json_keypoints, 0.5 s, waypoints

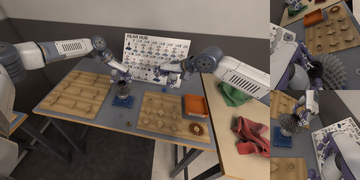R 590 -4 196, 10 18 -98, 49 85 20, 30, tips 16 16 107, 16 79 108, 6 44 75, -10 40 66, -21 39 60. L 590 198 139, -17 -4 -98, -27 96 0, 27, tips 16 -18 107, 16 -75 108, 6 -44 74, -10 -41 65, -21 -39 59. Base. Head 13 45. Camera 128 19 587, 68 16 -71, 23 -97 0
{"right": {"points": [577.4, -25.0, 313.0, 577.5, -25.2, 190.4, 602.0, 17.6, 200.7], "thumb": [15.8, 15.8, 106.9], "index": [15.8, 78.6, 107.7], "middle": [6.1, 44.0, 74.8], "ring": [-9.7, 40.5, 65.6], "little": [-21.1, 38.8, 59.5]}, "left": {"points": [611.4, 203.1, 256.6, 584.1, 220.3, 138.7, 596.8, 175.3, 138.5], "thumb": [16.0, -17.8, 106.8], "index": [16.4, -75.2, 107.8], "middle": [6.4, -43.8, 74.1], "ring": [-10.3, -41.0, 64.7], "little": [-21.1, -38.9, 59.0]}, "base": [0.0, 0.0, 0.000], "head": [0.229, 0.792]}

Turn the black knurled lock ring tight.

{"right": {"points": [577.8, -25.5, 313.2, 577.9, -25.6, 190.6, 602.4, 17.2, 200.9], "thumb": [15.4, 16.3, 107.0], "index": [15.6, 78.4, 107.6], "middle": [6.1, 43.7, 75.1], "ring": [-9.8, 40.5, 65.4], "little": [-20.9, 39.1, 59.6]}, "left": {"points": [611.0, 204.1, 257.0, 583.0, 219.1, 138.9, 598.5, 174.6, 139.0], "thumb": [15.5, -17.7, 107.3], "middle": [6.4, -43.8, 74.2], "ring": [-10.3, -40.0, 65.6], "little": [-20.6, -38.9, 59.1]}, "base": [0.1, 0.0, 0.000]}
